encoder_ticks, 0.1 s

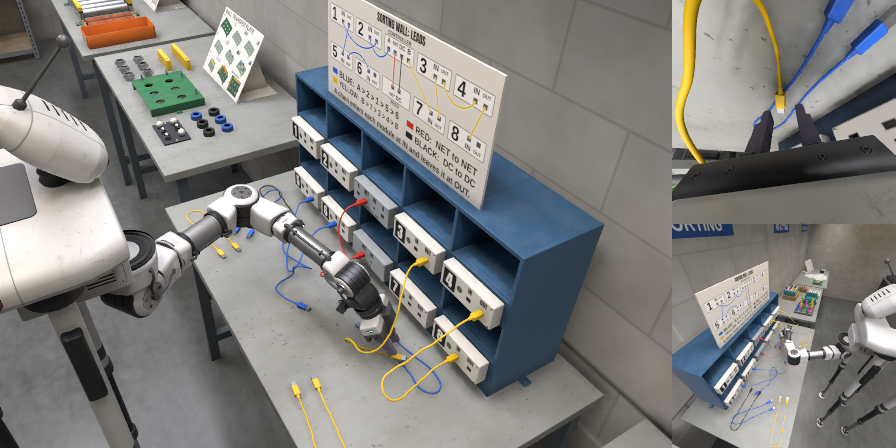R joints -34 89 98 108 -71 -59 -36, 767 -234 52, 34 -33 -88, 69 72 -1, 32. Torso joints 605. Base. Camera 176 -976 1173, 39 68 -62, 87 -50 0
1659,3060,3159,3275,1245,1379,1641,32,605,0,0,2048

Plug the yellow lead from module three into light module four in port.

1659,3057,3162,3273,1249,1381,1641,32,605,0,0,2048
